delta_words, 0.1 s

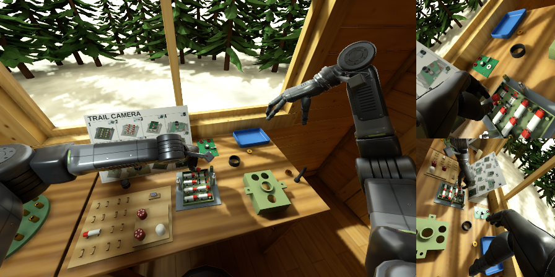R 282 279 437, 0 100 0, -96 0 30, 96, tips 15 -12 123, 21 106 124, 4 106 125, -13 107 122, -28 104 102. L -55 464 366, 3 100 -2, -24 -1 -97, 1, tips 16 -35 124, 17 -58 125, 7 -45 63, -10 -42 56, -22 -42 51. Base. Camera 566, 0 65 76, 100 -1 0

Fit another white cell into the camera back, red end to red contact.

R right 0t500500500r500500500l500500500 L right 22 down 29 away 22 tipaway 1 ccw 17 tipleft 2 close 1t503483494i502516494m500500500r500500500l500500500 B500500500
